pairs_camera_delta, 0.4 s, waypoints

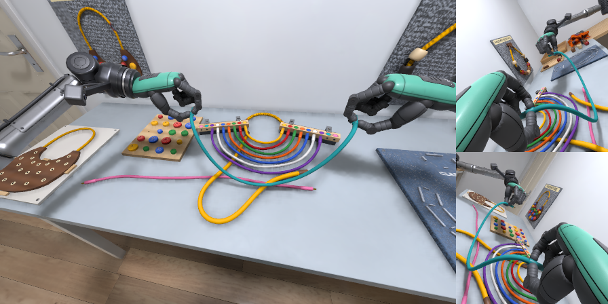R 245 -55 329, -50 49 71, -75 -66 -8, 0, tips 17 39 105, 19 56 108, 6 45 63, -10 43 56, -22 41 51. L -77 -84 384, 61 60 51, -79 50 36, 0, tips 16 -38 105, 19 -56 108, 6 -45 63, -10 -43 56, -22 -42 51. Base. Head 10 27. Camera 377, -5 -72 -69

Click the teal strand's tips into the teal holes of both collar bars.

R: position x=+2 y=+2 z=+9 grip=+1 thumb thumb_x=+4 thumb_y=+22 thumb_z=-16 index index_x=+5 index_y=-23 index_z=-18 middle middle_x=+0 middle_y=+0 middle_z=+0 ring ring_x=+0 ring_y=+0 ring_z=+0 little little_x=+0 little_y=+0 little_z=+0 | L: position x=+0 y=+1 z=+9 grip=+1 thumb thumb_x=+5 thumb_y=-24 thumb_z=-17 index index_x=+5 index_y=+23 index_z=-18 middle middle_x=+0 middle_y=+1 middle_z=+0 ring ring_x=+0 ring_y=+0 ring_z=+0 little little_x=+1 little_y=+1 little_z=+0 | base forward=+0 left=+0 turn_left=+0.0 | head pan=+0.1 tilt=+0.0
